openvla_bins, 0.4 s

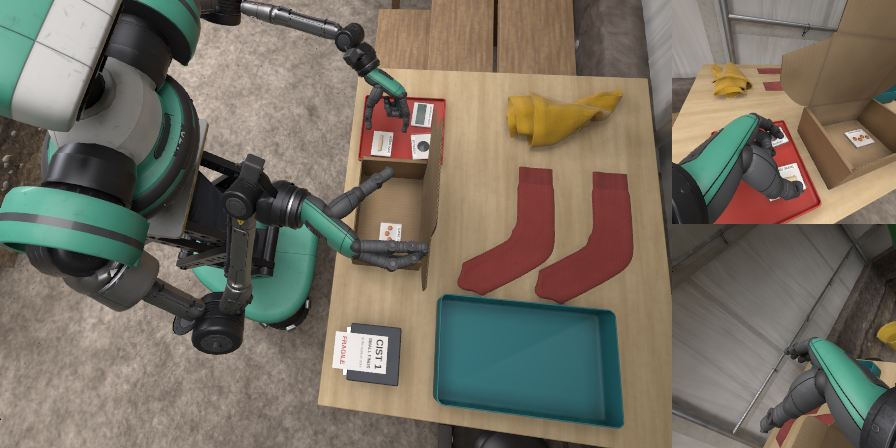R 90 -18 555, 94 -32 7, 33 89 -31, 96, tips 15 -12 123, 21 106 124, 4 106 125, -13 107 122, -28 104 102. L 126 -243 1013, -3 86 51, -98 -12 14, 49, tips 15 -3 124, 15 -90 125, 6 -43 74, -10 -40 66, -21 -39 60. Base. Camera 996, -10 -29 -95

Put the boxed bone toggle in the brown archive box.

128 128 128 128 128 128 255 128 128 128 128 128 128 128 128 128 128 128 128 128 128 128 129 113 146 127 128 129 130 128 128 128 128 128 128 128 128 128 128 128 128 128 128 128 128 128 128
